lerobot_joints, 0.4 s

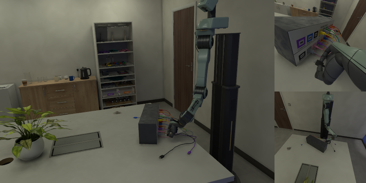R joints -48 8 73 -38 -102 152, 452 176 805, 39 -6 -92, -13 -99 2, 6, tips 22 38 128, 24 72 131, 8 54 76, -14 51 67. Torso joints 782. Base. Camera 927 1598 1574, -16 -95 -26, -98 18 -5
{"j1.pos": -48.1, "j2.pos": 7.7, "j3.pos": 73.2, "j4.pos": -38.2, "j5.pos": -102.1, "j6.pos": 152.2, "grip.pos": 5, "thumb_x.pos": 22.5, "thumb_y.pos": 37.6, "thumb_z.pos": 128.3, "index_x.pos": 24.1, "index_y.pos": 71.7, "index_z.pos": 130.8, "middle_x.pos": 8.1, "middle_y.pos": 54.4, "middle_z.pos": 75.6, "ring_x.pos": -14.2, "ring_y.pos": 51.2, "ring_z.pos": 67.3, "t1.pos": 781.6, "forward.pos": 0.0, "left.pos": 0.0, "turn_left.pos": 0.0}

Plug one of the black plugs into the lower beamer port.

{"j1.pos": -45.0, "j2.pos": 12.1, "j3.pos": 64.2, "j4.pos": -36.3, "j5.pos": -99.7, "j6.pos": 154.1, "grip.pos": 0, "thumb_x.pos": 24.5, "thumb_y.pos": 50.7, "thumb_z.pos": 122.3, "index_x.pos": 26.0, "index_y.pos": 58.6, "index_z.pos": 123.7, "middle_x.pos": 8.1, "middle_y.pos": 54.4, "middle_z.pos": 75.5, "ring_x.pos": -14.3, "ring_y.pos": 51.2, "ring_z.pos": 67.2, "t1.pos": 781.7, "forward.pos": 0.0, "left.pos": 0.0, "turn_left.pos": 0.0}
